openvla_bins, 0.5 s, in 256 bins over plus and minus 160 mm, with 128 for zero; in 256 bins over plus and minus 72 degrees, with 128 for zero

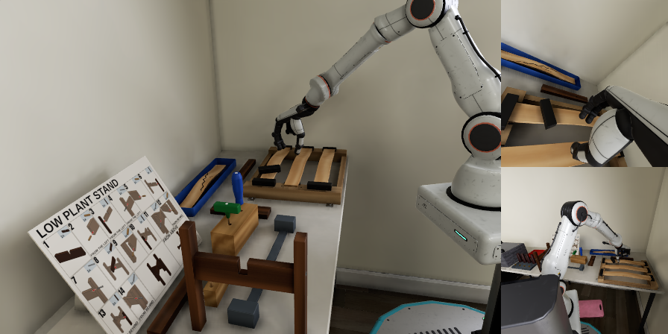R 151 -77 1487, 4 89 45, -71 -29 64, 56, tips 22 28 177, 33 105 178, 9 106 178, -14 57 94, -31 56 85. Camera 614, -5 -93 -36

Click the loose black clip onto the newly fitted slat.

116 130 120 130 142 134 105 128 128 128 128 128 128 128 128 128 128 128 128 128 128 128
